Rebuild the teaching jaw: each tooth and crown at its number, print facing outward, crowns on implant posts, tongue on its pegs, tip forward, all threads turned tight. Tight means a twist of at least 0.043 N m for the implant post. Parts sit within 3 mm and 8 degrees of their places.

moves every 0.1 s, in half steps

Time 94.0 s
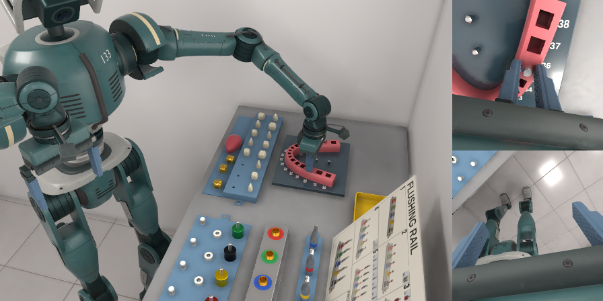C538 R422642399499600500434499425110e353599376 L558720505500600500464500407019e510641558

L498500501500398500500
L500500500500398500500e502496499
L500500500500396500500
L500500500498396501500
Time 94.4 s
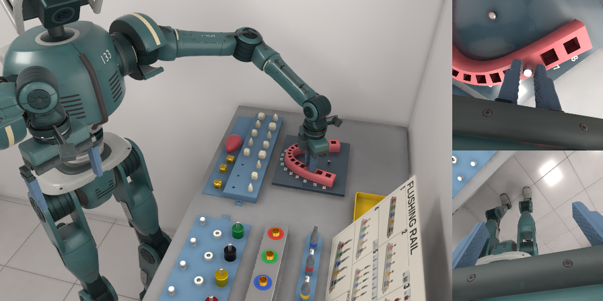C538 R422642399499600500434499425110e353599376 L558720506500600500538500408019e510641558

L500500500498398501500
L501500502500398500500
L500500500500396500500e500496500
L499500498500396500500
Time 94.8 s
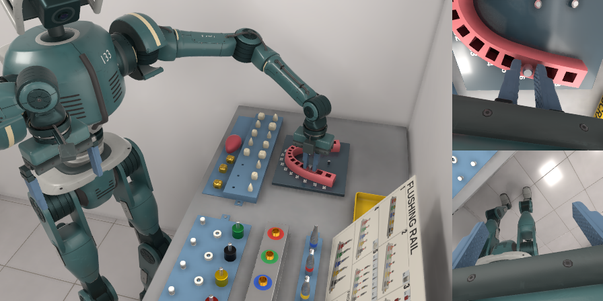C538 R422642399499600500434499425110e353599376 L558720506500600500591500459019e510641558

L500500500500398500500
L500500500500398500500
L500500500500398500500
L500500500498396501500e502496499
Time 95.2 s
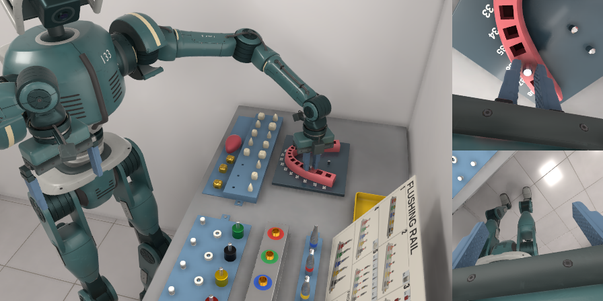C538 R422642399499600500434499425110e353599376 L558720506500600500594500533019e510642558

L500500500498396501500
L500500500500398500500
L498500501500398500500
L500500500500398500500
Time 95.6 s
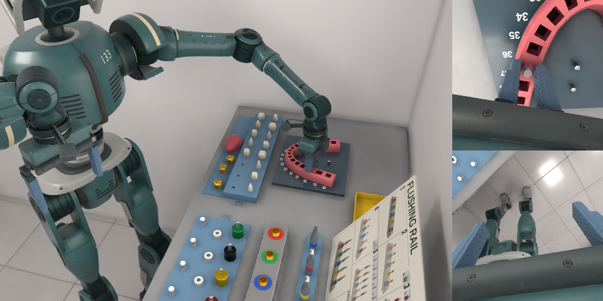C538 R422642399499600500434499425110e353599376 L558720505500600500545500589019e510641558

L501500502500396500500e500498500
L500500500500396500500
L502500499500404500500
L500500500500440500500
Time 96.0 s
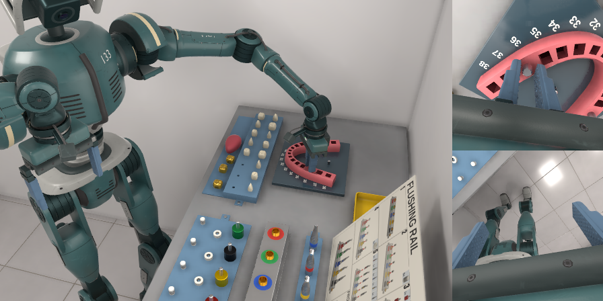C538 R422642399499600500434499425110e353599376 L558720506500600500473500596019e510642558

L500500500
hold
L500500500500500500481
hold
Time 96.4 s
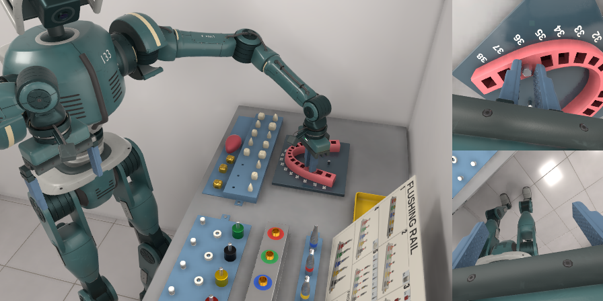C538 R422642399499600500434499425110e353599376 L558720506500600500464500593013e510642558

hold
hold
hold
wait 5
L499500503500542500505
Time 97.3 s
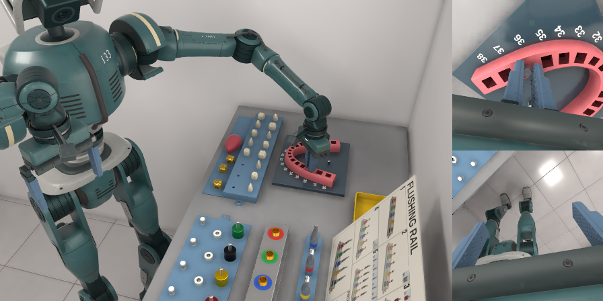C538 R422642399499600500434499425110e353599376 L558720506500600500464500593011e510642558

L499500503500586500500
L499500503500604500500e499494503
L499500503500604500500
L498500501500604500500
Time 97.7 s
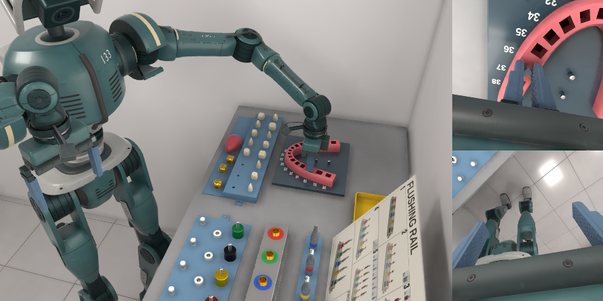C538 R422642399499600500434499425110e353599376 L558720506500600499540501592011e510641559

L499500503502604499500
L499500503502606499500
L499500503503606501500e502496496
L499500503503604501500
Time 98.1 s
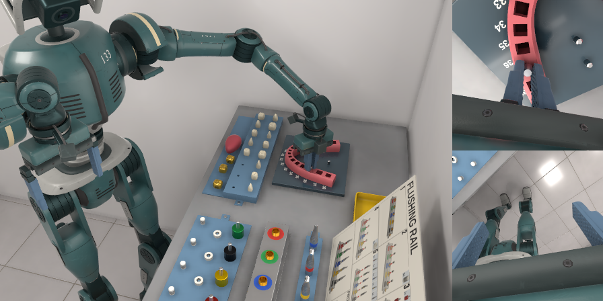C538 R422642399499600500434499425110e353599376 L558720506500600500593500537011e510641558

L498500501500604500500
L498500501500604500500
L500500500502606499500e500496500
L500500500502606499500
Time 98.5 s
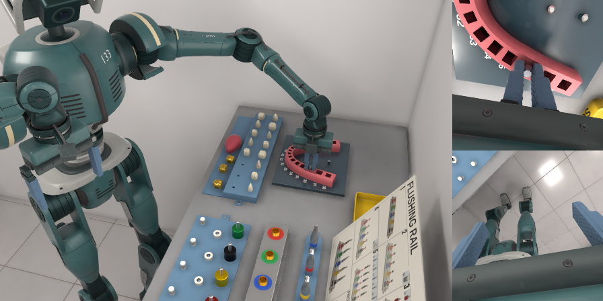C538 R422642399499600500434499425110e353599376 L558720506500600500596500471011e510641559

L499500498500606500500
L497500499501606502500
L498500501500606500500e503492498
L498500501500606500500
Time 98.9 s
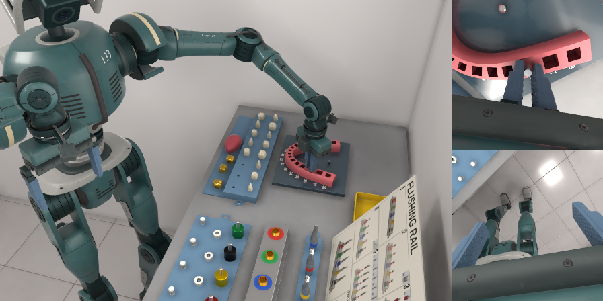C538 R422642399499600500434499425110e353599376 L558720506500600500548500412011e510640558

L498500501500598500500
L499500503502562499500
hold
L501500502500504500500
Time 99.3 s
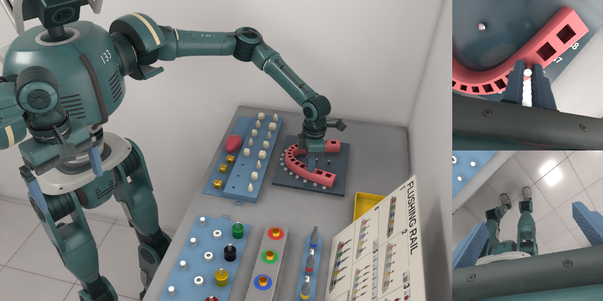C538 R422642399499600500434499425110e353599376 L558720506500600500503500400011e510640558

hold
hold
L501500502500536500500
L501500502500566500500
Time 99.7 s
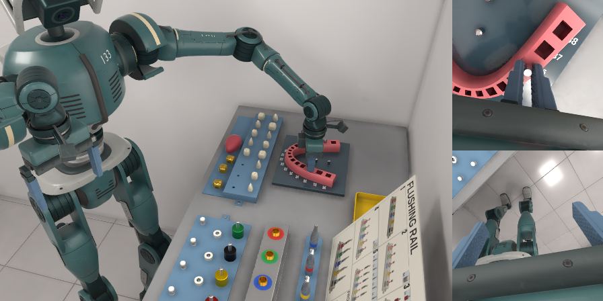C538 R422642399499600500434499425110e353599376 L558720506500600499485499401011e510640558

L499500503500550500500
L499500503502520499500
hold
hold
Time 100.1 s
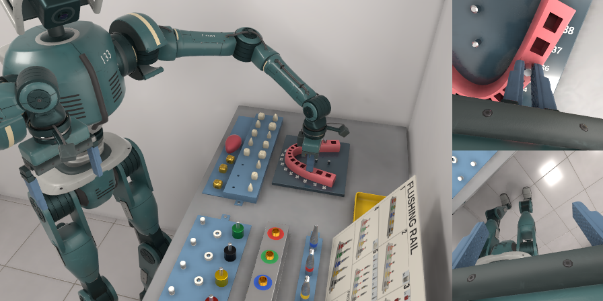C538 R422642399499600500434499425110e353599376 L558720506500600500470500405011e510641558

L501500502500498500510
hold
hold
hold
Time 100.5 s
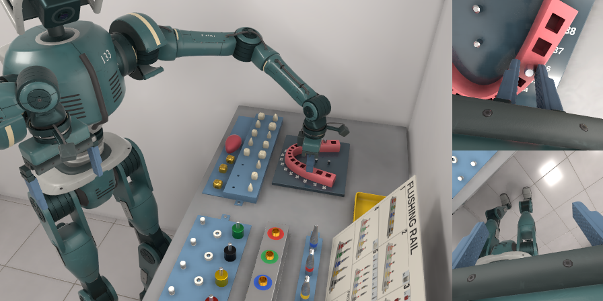C538 R422642399499600500434499425110e353599376 L558720506500600500471500404021e510641559

L499498498
hold
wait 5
L501500497
hold
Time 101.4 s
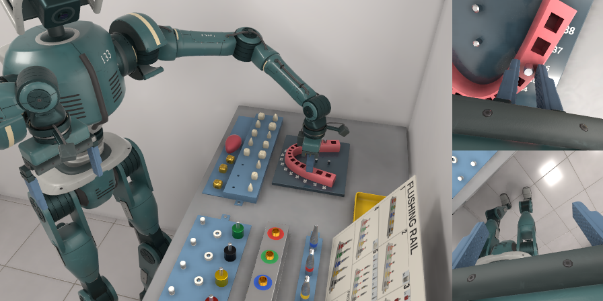C538 R422642399499600500434499425110e353599376 L558720506500600500471500404021e510641558

hold
hold
L500482500
L499462506500498500503
